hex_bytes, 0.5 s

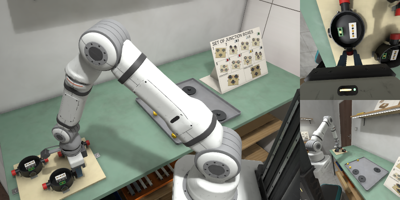R -275 790 588, 1 100 1, -49 0 87, 20. Base. Camera 824, 0 60 80, 100 0 0

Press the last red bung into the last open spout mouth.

7EE8007F6800800800AE7800800800
